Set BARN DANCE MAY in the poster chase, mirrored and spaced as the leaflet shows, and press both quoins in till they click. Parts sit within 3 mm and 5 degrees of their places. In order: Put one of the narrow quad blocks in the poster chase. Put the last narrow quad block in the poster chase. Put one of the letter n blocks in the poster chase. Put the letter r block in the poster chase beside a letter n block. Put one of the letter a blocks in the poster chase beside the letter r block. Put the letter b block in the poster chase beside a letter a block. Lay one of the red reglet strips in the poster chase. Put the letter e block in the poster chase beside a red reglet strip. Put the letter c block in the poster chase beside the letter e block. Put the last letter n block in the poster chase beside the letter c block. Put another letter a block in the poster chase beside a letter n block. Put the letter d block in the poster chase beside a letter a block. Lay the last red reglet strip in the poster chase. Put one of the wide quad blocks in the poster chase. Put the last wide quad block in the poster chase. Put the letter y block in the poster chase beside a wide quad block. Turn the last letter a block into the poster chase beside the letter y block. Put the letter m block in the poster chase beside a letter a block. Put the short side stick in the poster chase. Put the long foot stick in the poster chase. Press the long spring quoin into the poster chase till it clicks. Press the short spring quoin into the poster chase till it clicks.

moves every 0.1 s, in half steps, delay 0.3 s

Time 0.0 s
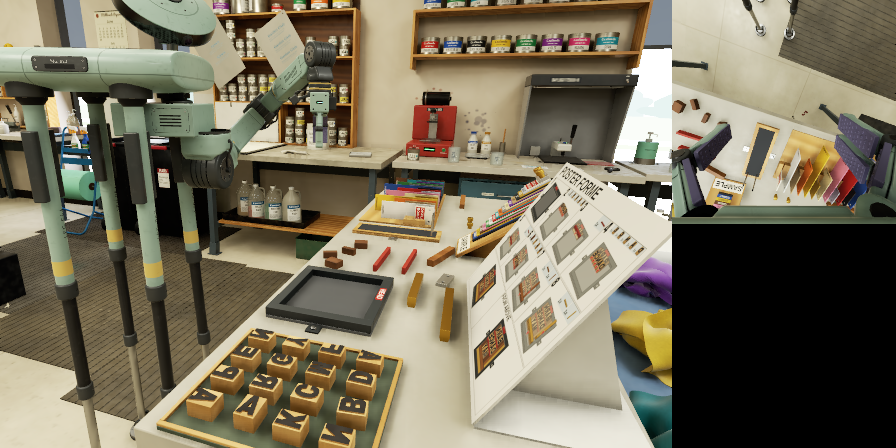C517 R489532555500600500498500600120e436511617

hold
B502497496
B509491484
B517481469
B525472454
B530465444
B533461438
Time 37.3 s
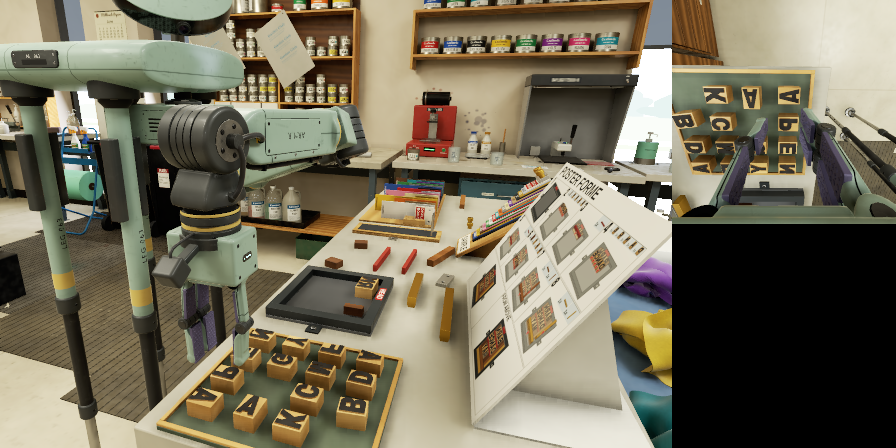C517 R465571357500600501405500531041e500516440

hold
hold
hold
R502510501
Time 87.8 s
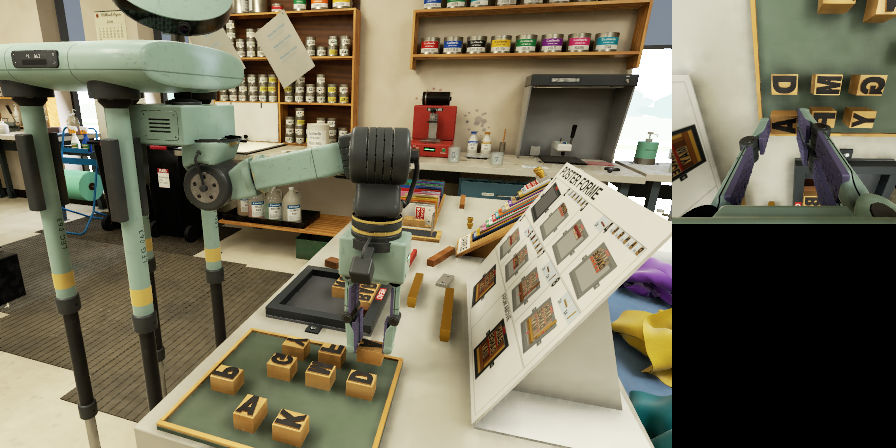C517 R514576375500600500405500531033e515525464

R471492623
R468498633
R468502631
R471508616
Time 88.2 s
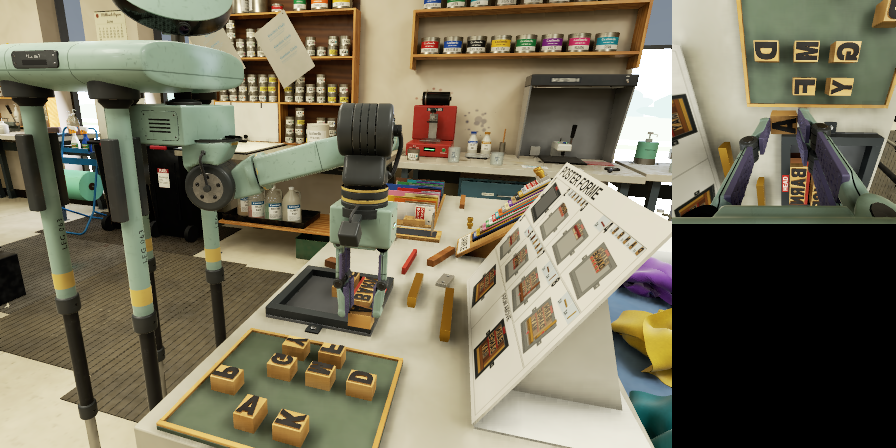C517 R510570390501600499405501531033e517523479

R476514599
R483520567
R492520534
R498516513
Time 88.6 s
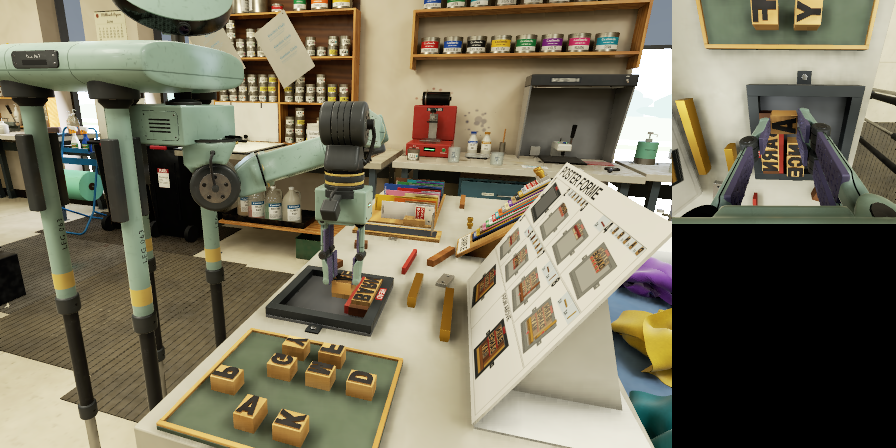C517 R504570415501600499405501531033e516523505

hold
hold
hold
hold
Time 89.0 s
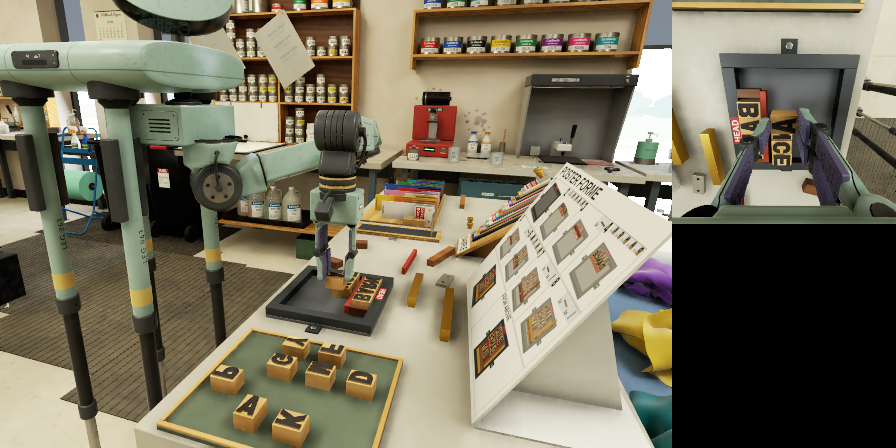C517 R502574425500600500405500531033e514525514

R500508500
R500516500
R500524500
R498526499
R500524500
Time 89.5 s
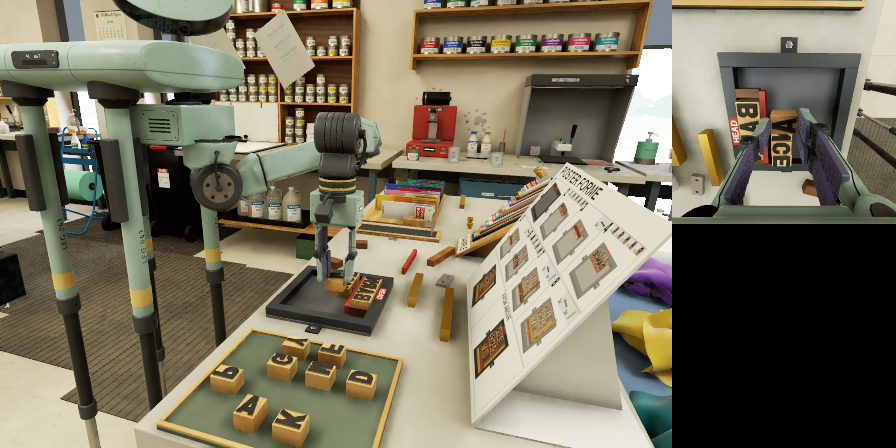C517 R502575425500600500405500531033e515526514

R500520500
R503512502
R506506502
R506502502
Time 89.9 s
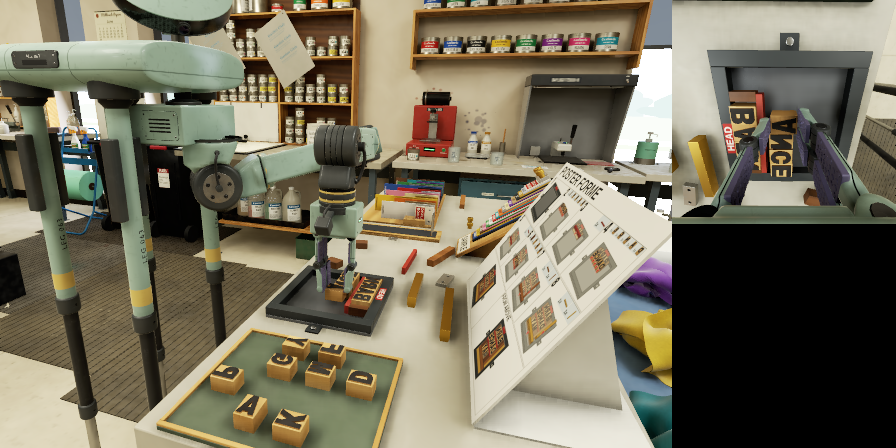C517 R502580425500600500405500531033e515528514

R503502502500500500510
R502500501500500500504
R500500500
hold
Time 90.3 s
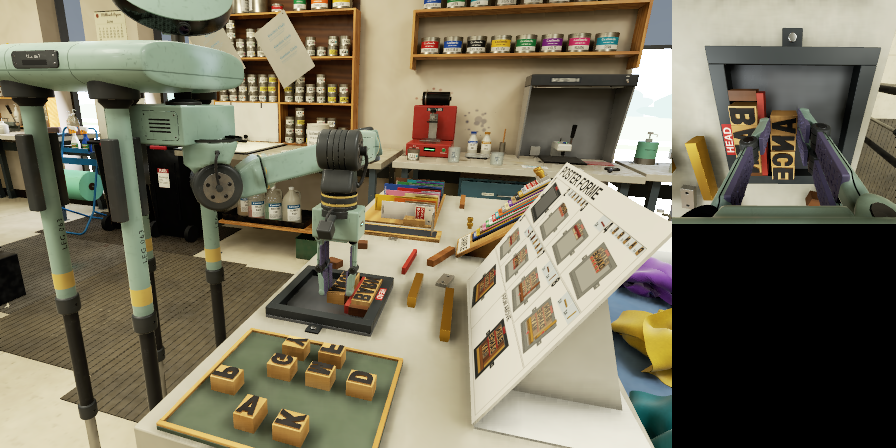C517 R502581425500600500405500531034e515529514

hold
hold
R500488500
R501476498500500500504
R500464493
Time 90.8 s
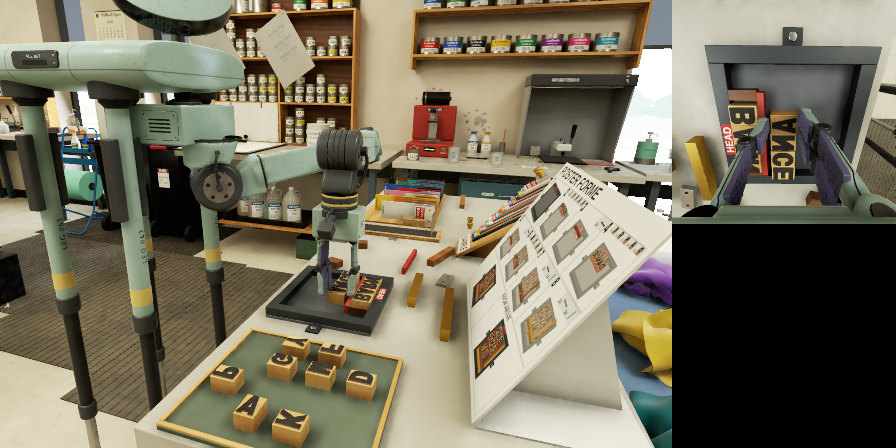C517 R503581425500600500405500531037e515529514

R500462483
R507464458
R508474432
R513484402e515488399
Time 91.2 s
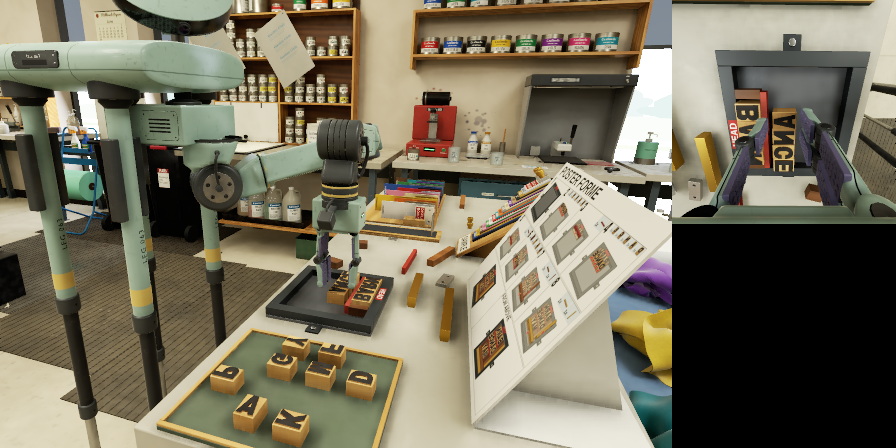C517 R503576424500600500405500531041e515527514

R514490381e513494382
R515496372
R517500370
R517502370
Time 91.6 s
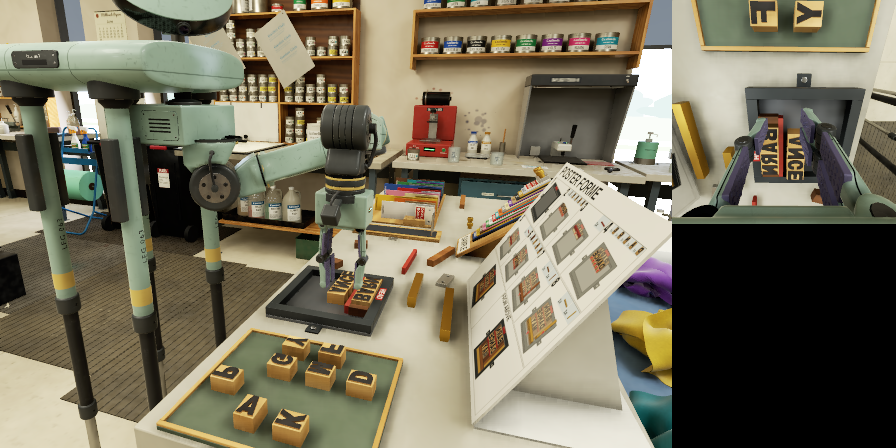C517 R505571408500600500405500531041e517523500

R515502372
R514504384
R512508400
R508514432
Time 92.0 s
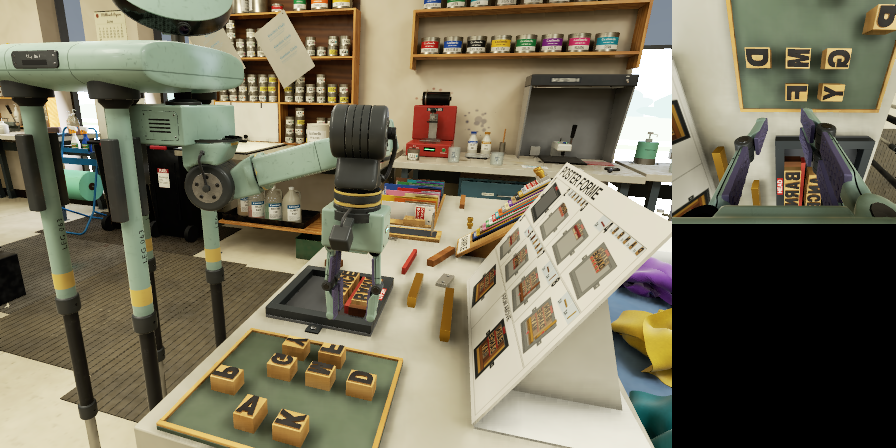C517 R508571382499600501405499531041e516523473

R506516462
R504512485
hold
hold
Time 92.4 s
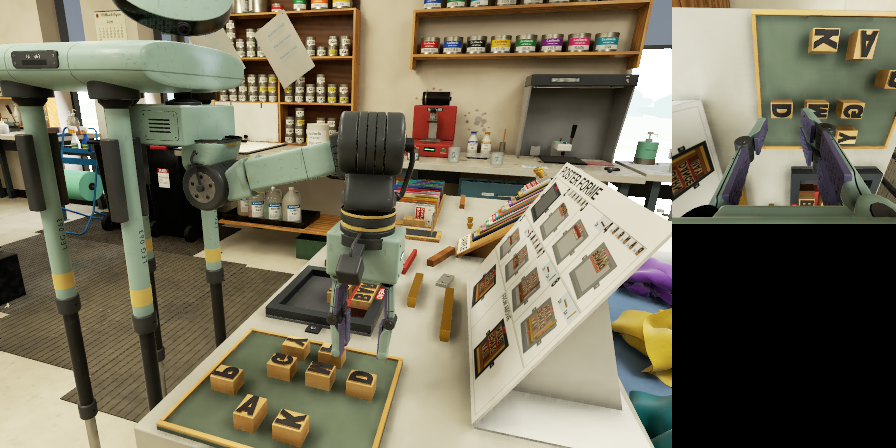C517 R510573364499600501405499531041e511524453

hold
hold
R501510498
R501520498
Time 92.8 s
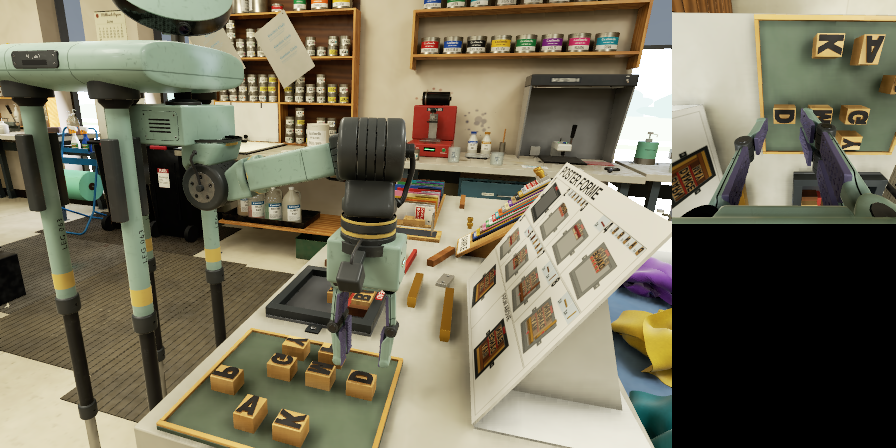C517 R510574363500600500405500531041e510525452

R500528500
R500528500
R500526500
R500522500
R500512500
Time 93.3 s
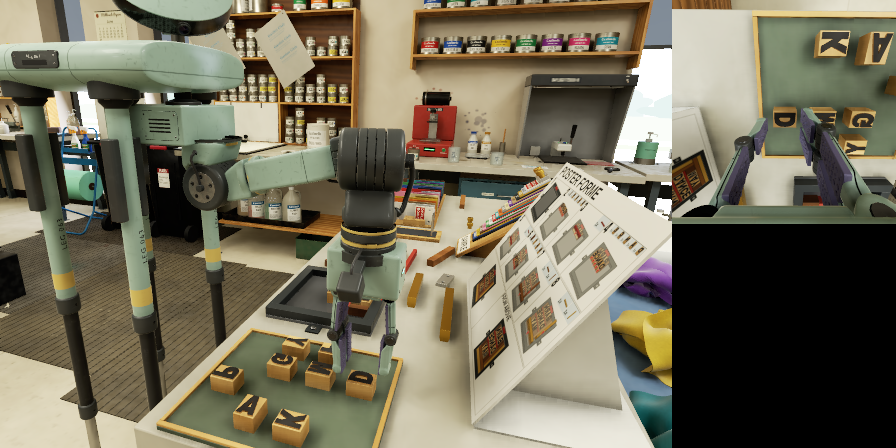C517 R510577362500600500405500531041e511527452

hold
hold
R500500500500500500486
hold
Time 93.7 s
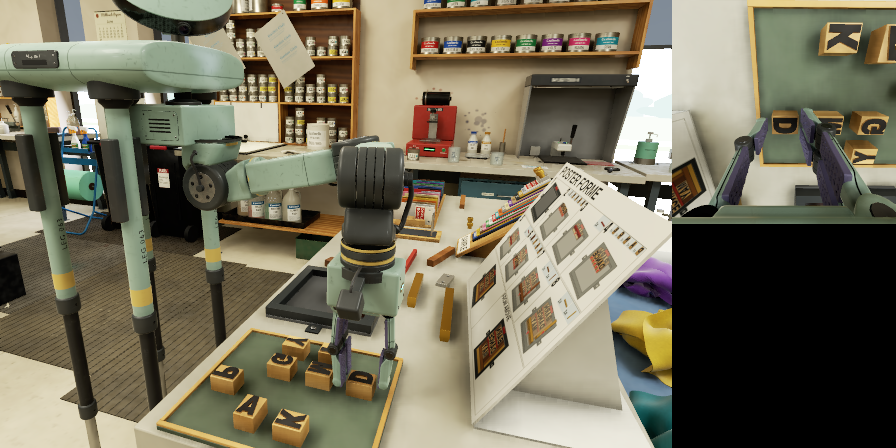C517 R510581362500600500405500531041e512529452

hold
hold
hold
hold
hold
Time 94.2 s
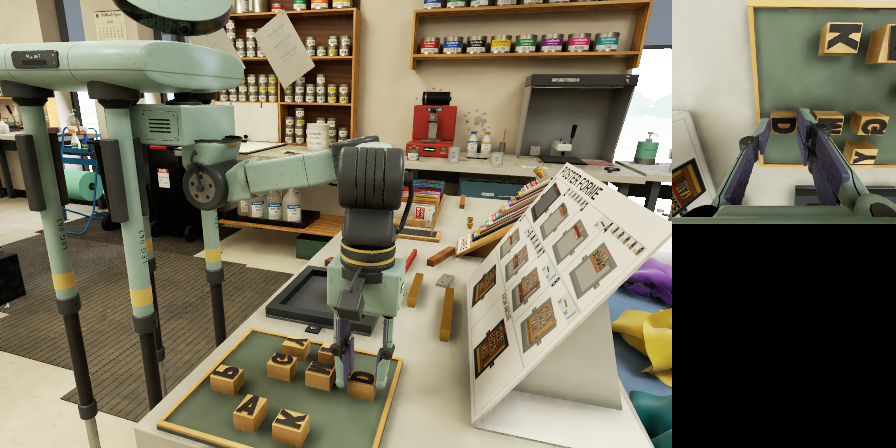C517 R510581362500600500405500531033e512529452

hold
R500482500
R500464500
R497454508
R496460519
R492468544
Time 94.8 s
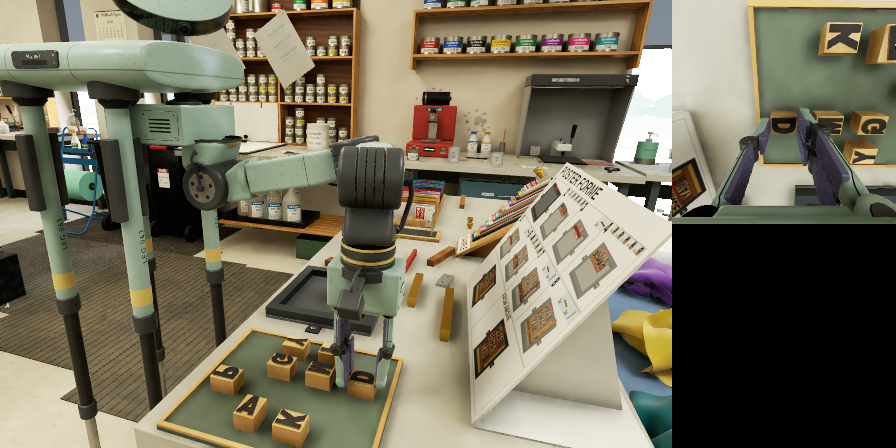C517 R510581362500600500405500531033e511528452

R488474570
R484484595
R481490610
R477498618
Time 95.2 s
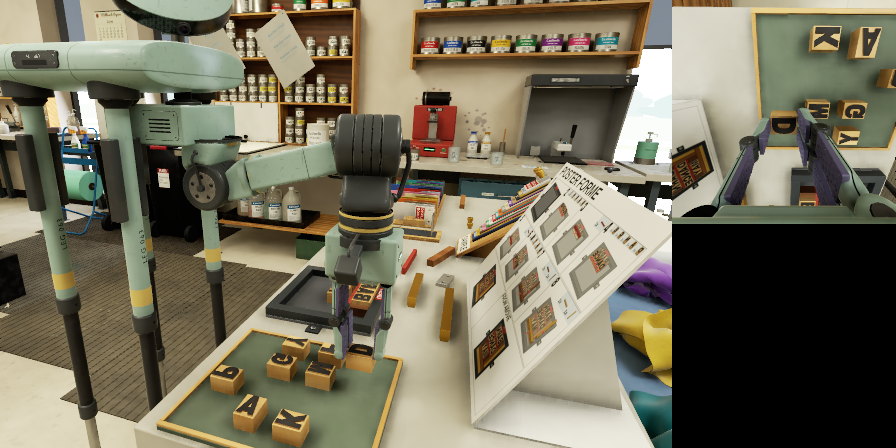C517 R509572367500600500405500531033e512524456

R478500621e514504612
R478502623
R479504619
R481508603
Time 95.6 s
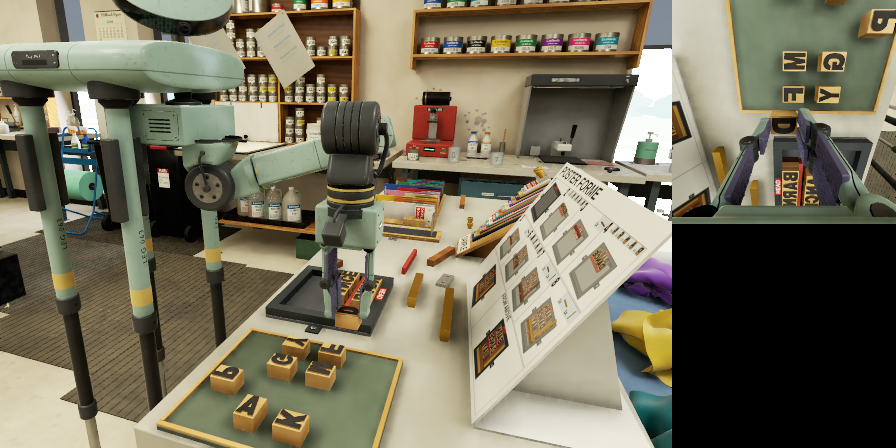C517 R505570388501600499405501531033e516521477

R482514584
R491518553
R495520526
R498514509
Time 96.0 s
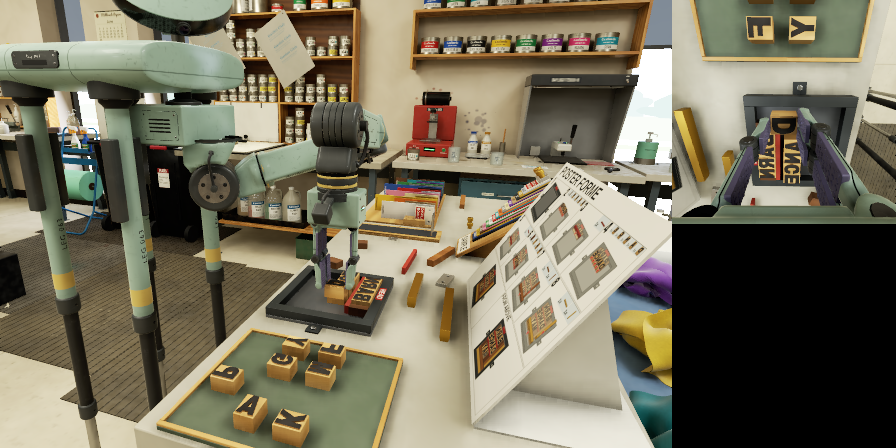C517 R501570411501600499405501531033e517523500

hold
hold
hold
hold
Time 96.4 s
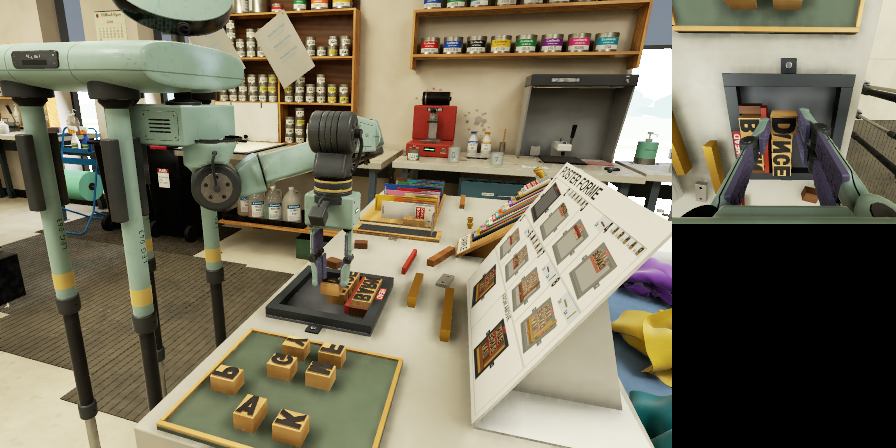C517 R500574419500600500405500531033e516525507

R500508500
R500516497
R500524497
R498526499
R500526500
R502520501
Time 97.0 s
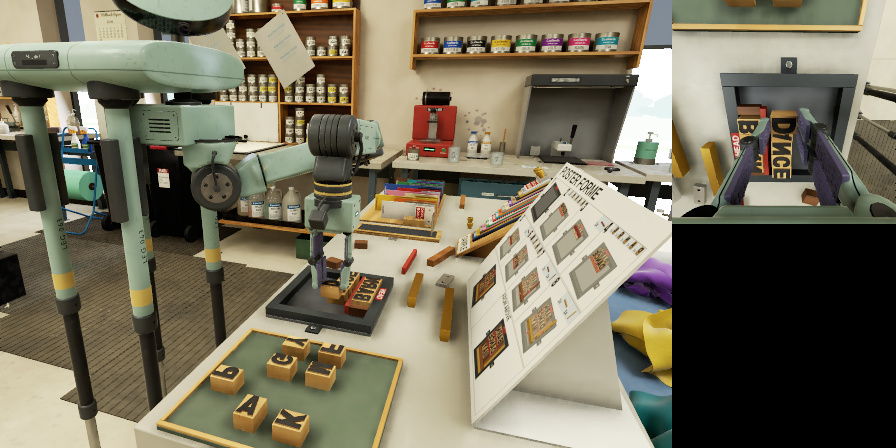C517 R500576419500600500405500531033e516525507

R503512502
R505506504
R506502502
R504502501500500500510
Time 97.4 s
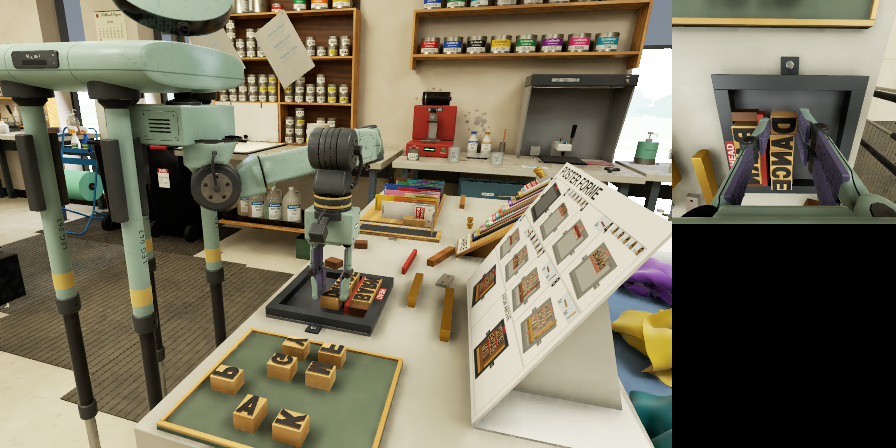C517 R500581419500600500405500531033e517528507

R502502501500500500504
hold
hold
hold
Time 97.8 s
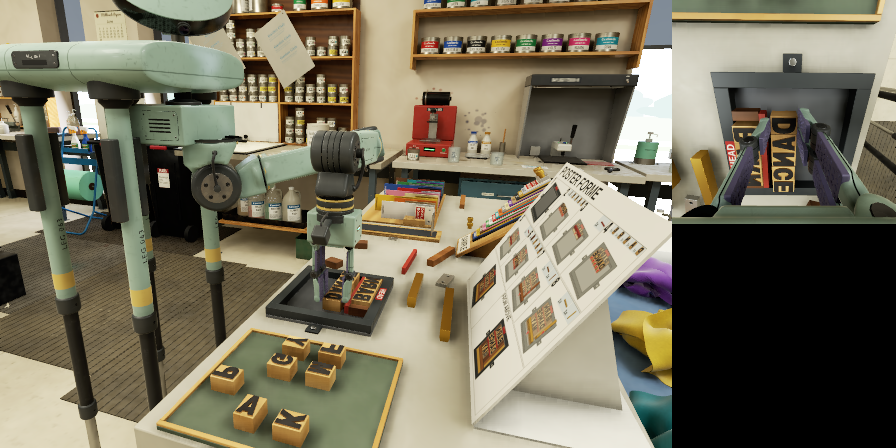C517 R501581419500600500405500531034e517528508

hold
R500488500
R500476500500500500483
R504464505
R510462513
R527466535500502500500
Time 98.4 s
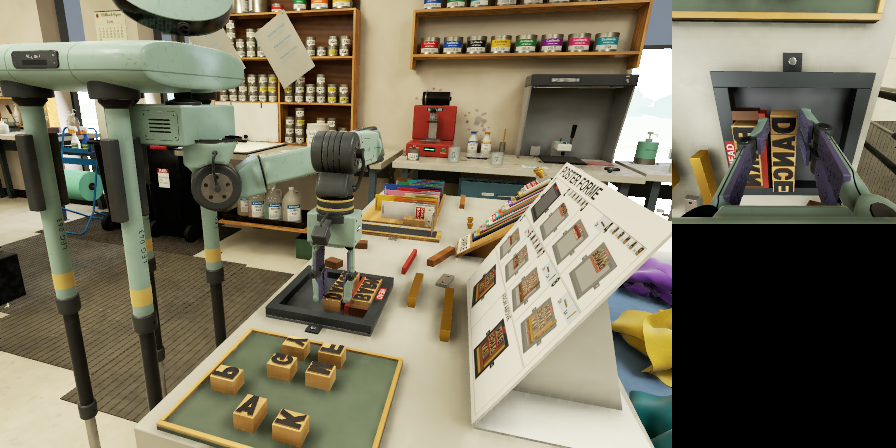C517 R501581419500600500405500531037e517528508

R543474557
R560484577500502500500e474504583
R572492591500502500500e459490592
R578496600e455498594
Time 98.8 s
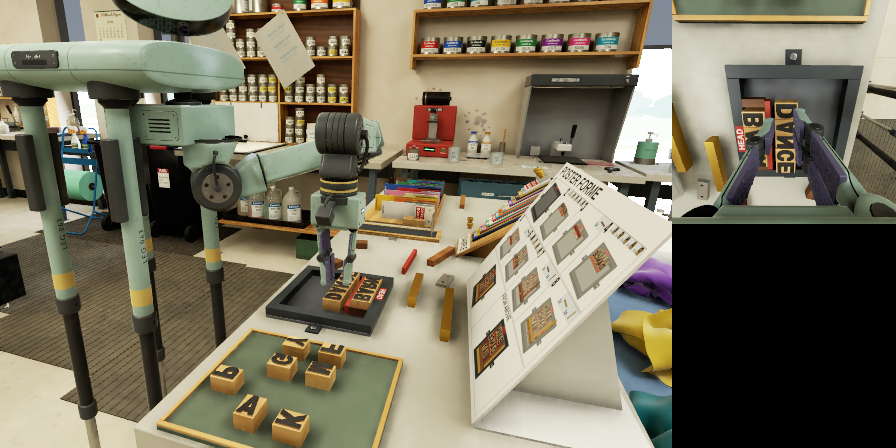C517 R503574422500600500405500531020e515525511

R580498604502504501500e458512583
R579500601e452494574
R579502598501504498500e451484563
R579502601
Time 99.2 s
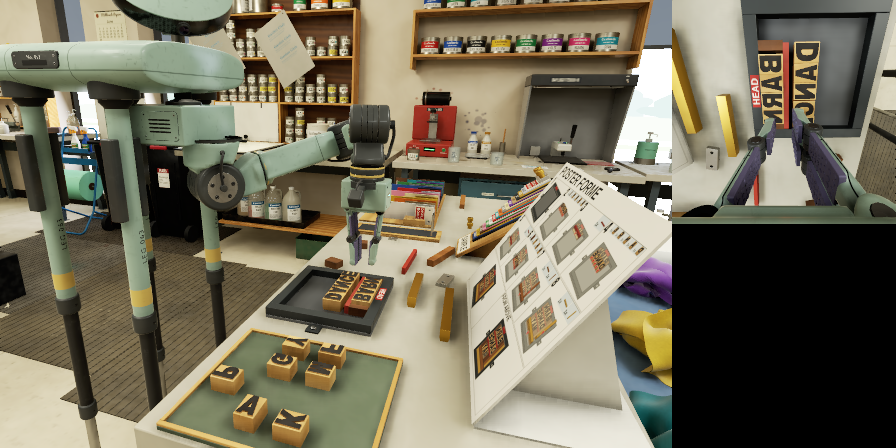C517 R517571440500600499405500533020e508525529

R573506596501502498500
R565514583500502500500
R553522567
R532528541503502500500
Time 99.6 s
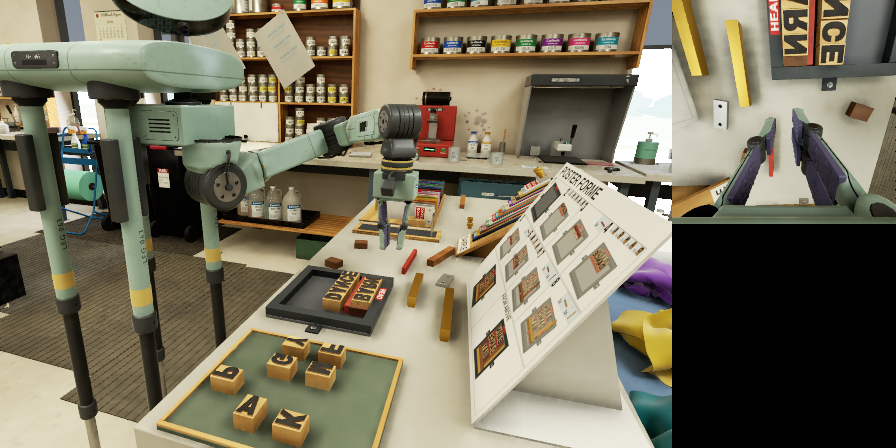C517 R534571462500600499406500535020e498525544

R515528516
R505518504
hold
hold
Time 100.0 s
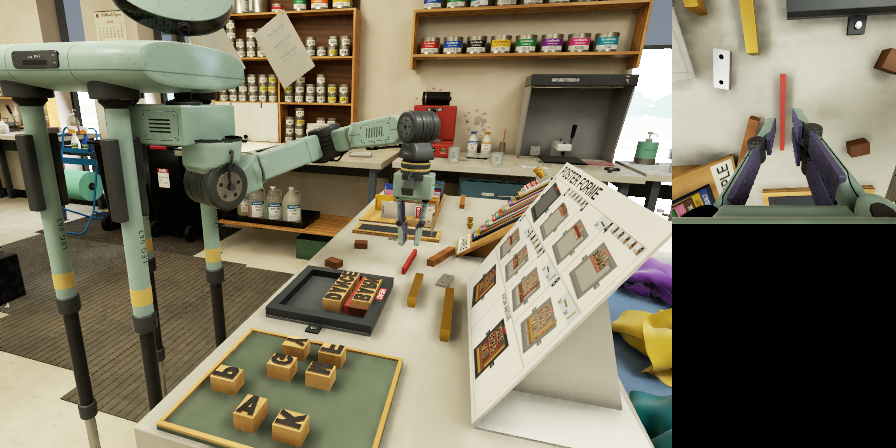C517 R544575476499600499407500536020e494530549

hold
hold
R498508496
R496518495
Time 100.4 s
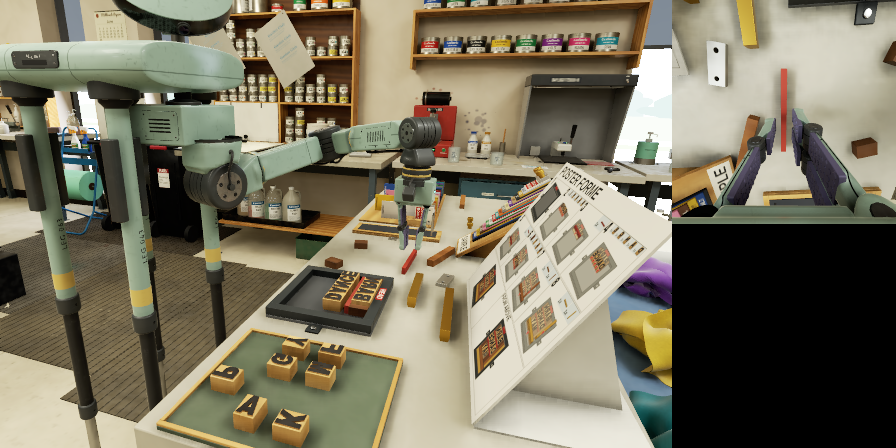C517 R545578476500600500407500537020e495531550

R498526496
R500528500
R500528500
R500526500
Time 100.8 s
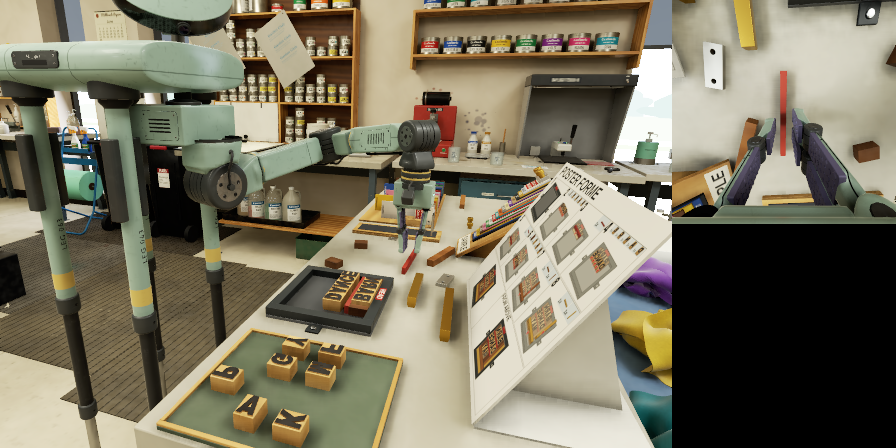C517 R545580476500600500407500537020e495531550

R500518500
hold
hold
R500498500498500499486
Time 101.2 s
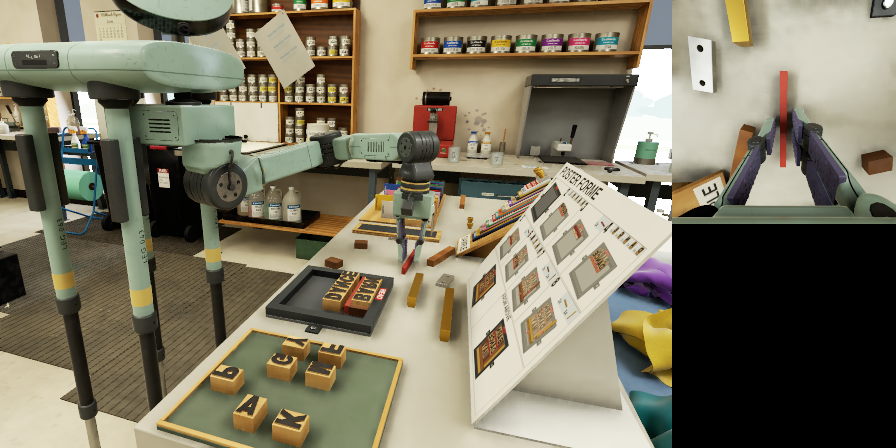C517 R545585476500600500407499537020e495534550

hold
R500500500
hold
hold
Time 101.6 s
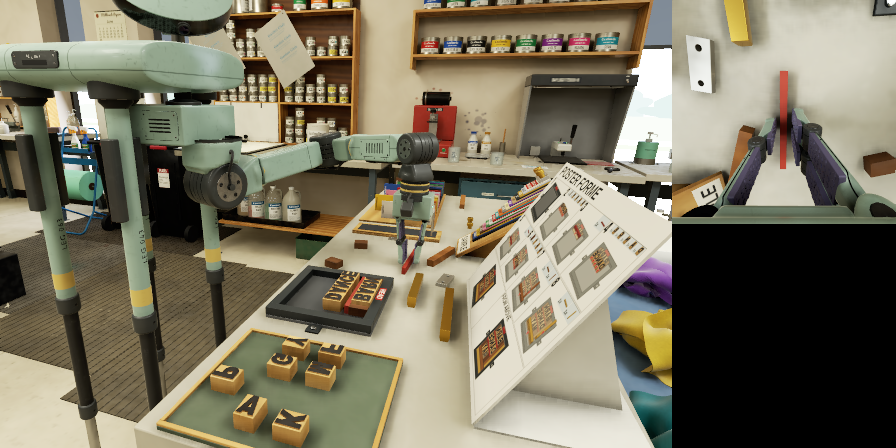C517 R545586476500600500407500537019e495535550

hold
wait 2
R500484500
R498466499
R494452495
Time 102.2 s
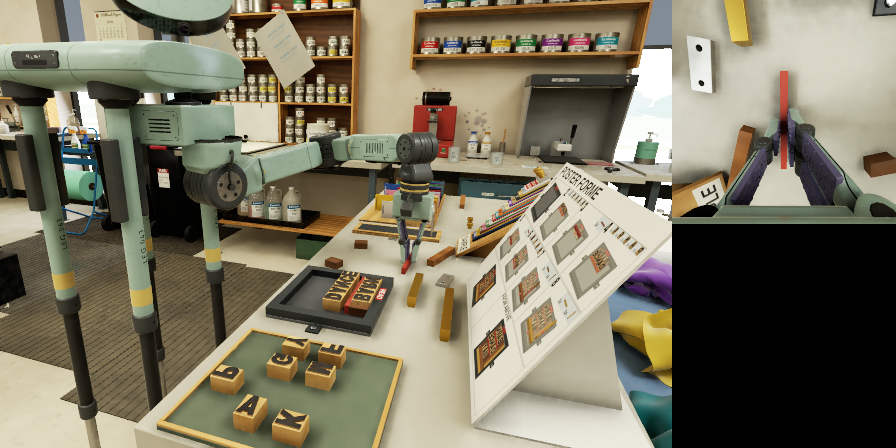C517 R545586476500600500407500537008e495535551

R487452488
R469460472
R445468454502498501500
R423480436
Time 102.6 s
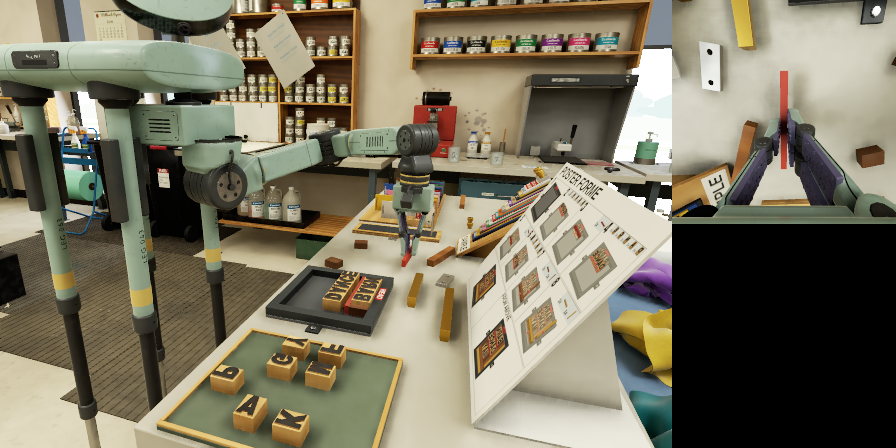C517 R544580475500600500407500537008e494532550

R408490422500496500500
R402496414
R398498412499496502500
R398500412499496502500
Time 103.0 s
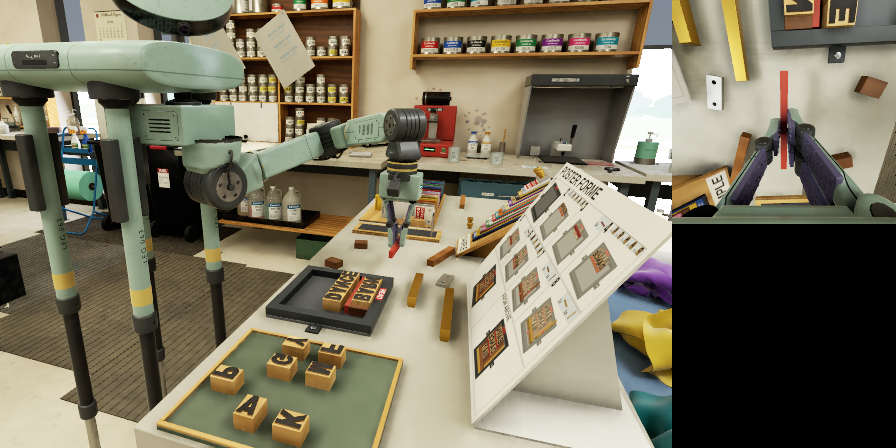C517 R534573466500600500407500536008e496526547

R396504412499496502500
R405508420499496502500
R421514432
R447520453
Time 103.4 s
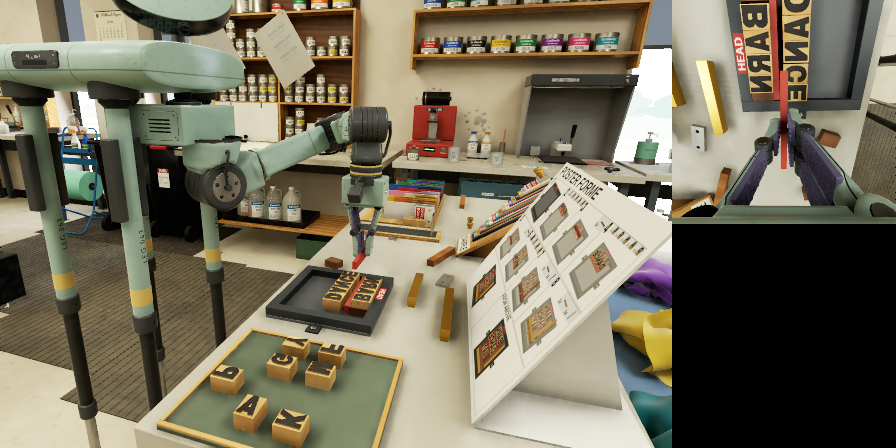C517 R513572449501600500406501533008e501521538

R471522476499498502500
R490514493
hold
hold
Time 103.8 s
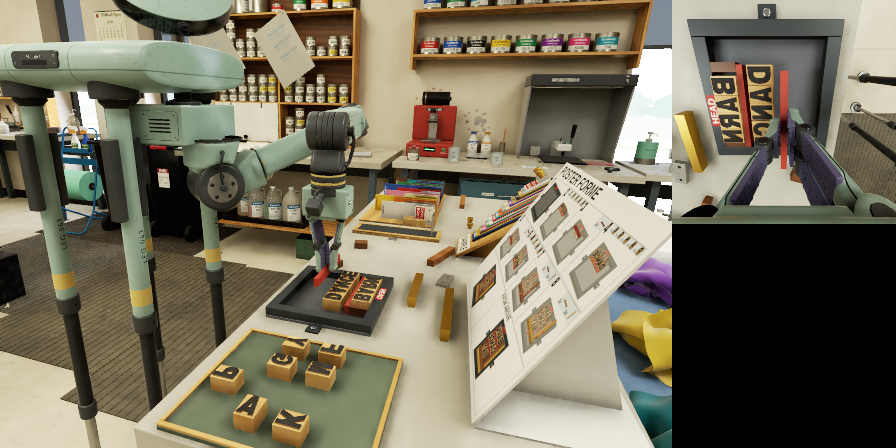C517 R497575435501600501405500532008e507516524

R501500498
hold
hold
hold
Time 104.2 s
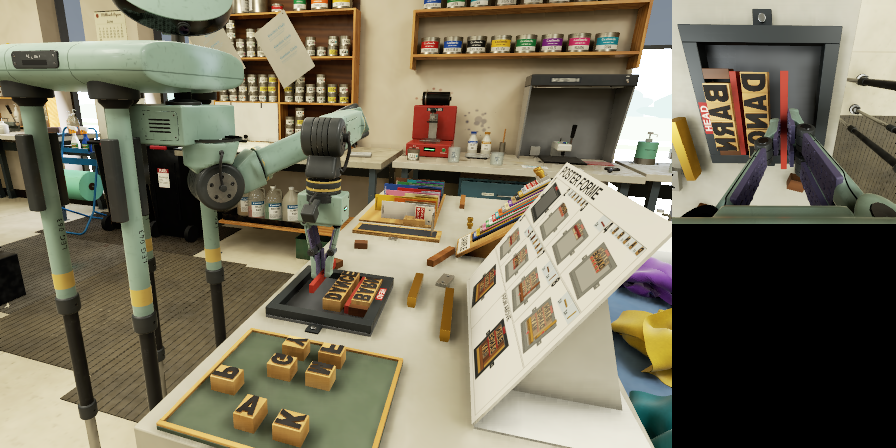C517 R495577434500600500405500531008e508516524

R500510500
R500520500
R502528501
R502530501
R500524500
R500516500500500500504
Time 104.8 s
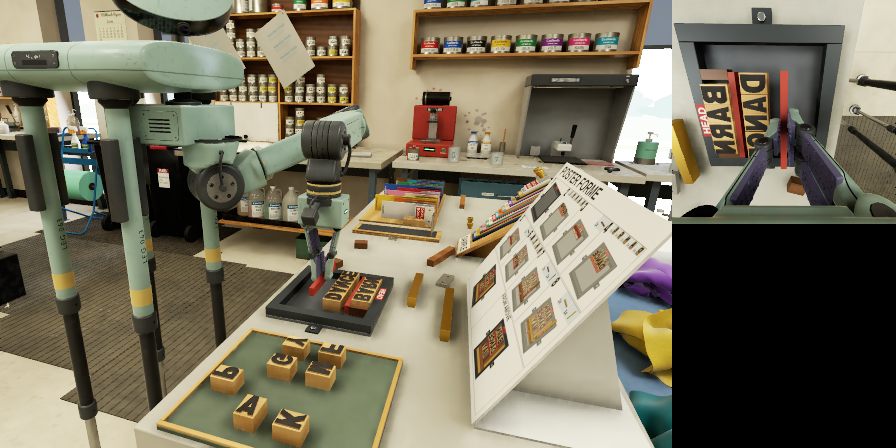C517 R495579434500600500405500531008e508517523

R500508500
hold
hold
hold
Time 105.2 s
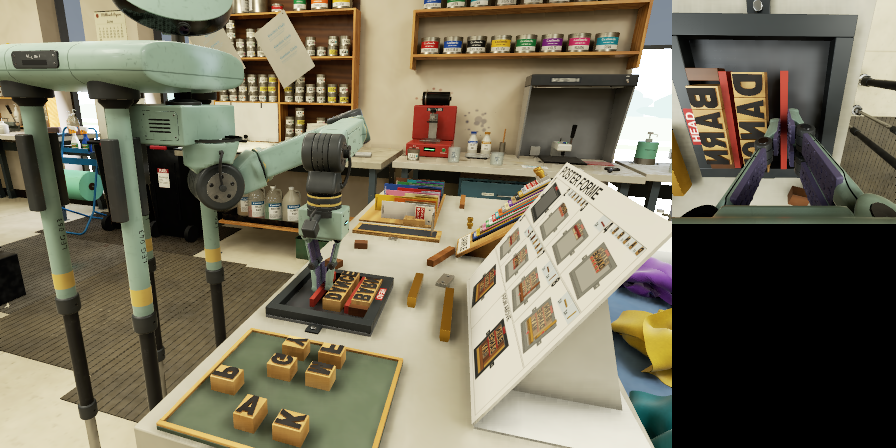C517 R496584434500600500405500531008e509519523

hold
R499486502
R498474503
R488474506
R478486509
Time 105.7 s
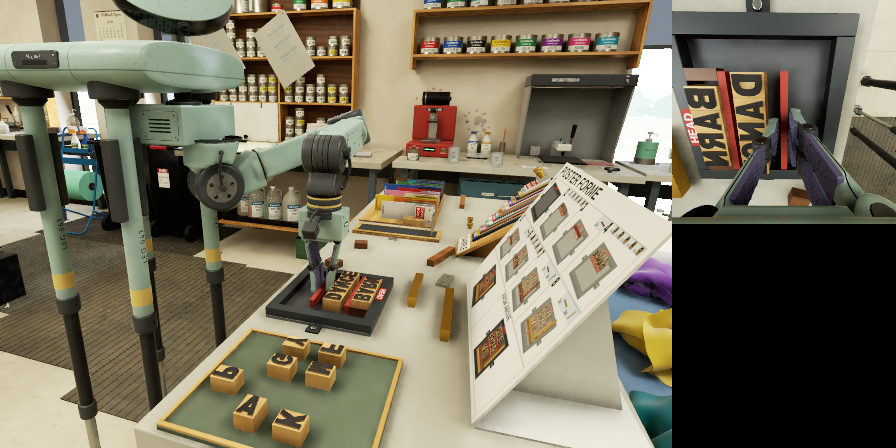C517 R496584434500600500405500531012e509519523

R471498509
R471508509
R484522505
R496532502
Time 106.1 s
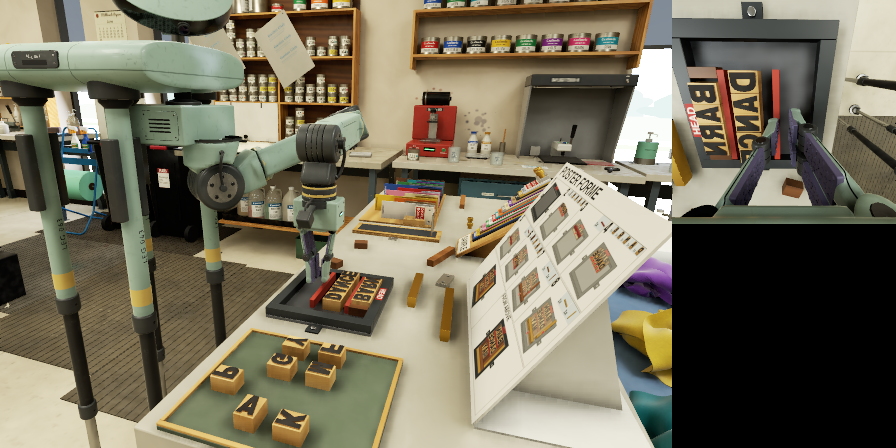C517 R493580435500600500405500531012e508517524

R504528498
R508514496
R514504495
R519500494
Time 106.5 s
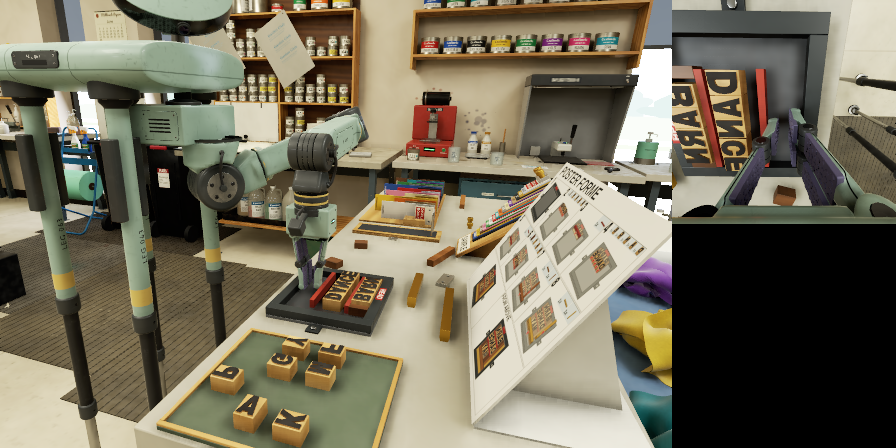C517 R490585436500600500405500531012e508518525

R522500494
R519500494
R516500495
R512500497
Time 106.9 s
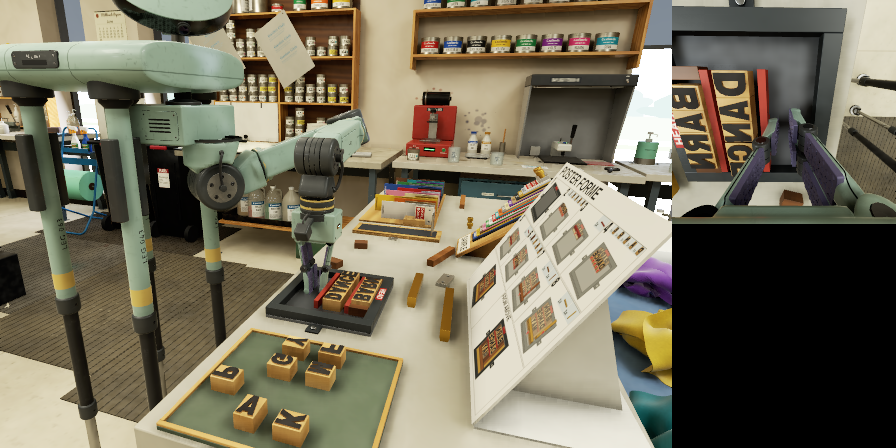C517 R493586435500600500405500531012e508519524

R504504498
R496506502
R494506501
hold
